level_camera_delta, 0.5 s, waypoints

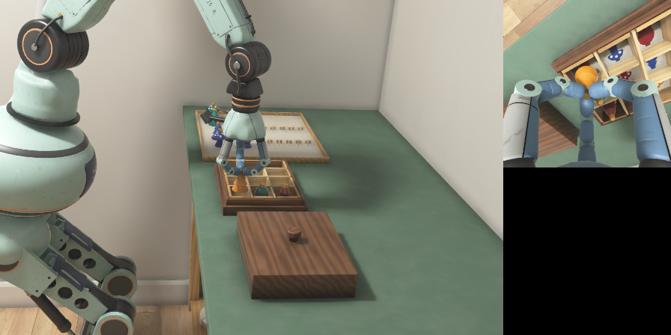R 17 582 1362, 0 100 1, 80 -1 61, 7, tips 0 -12 131, 10 5 132, -10 5 132. Base. Camera 660, 3 38 92, 100 -7 0

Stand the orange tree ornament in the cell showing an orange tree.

R500534500500500499493t500505497i493496494m508496494 B500500500
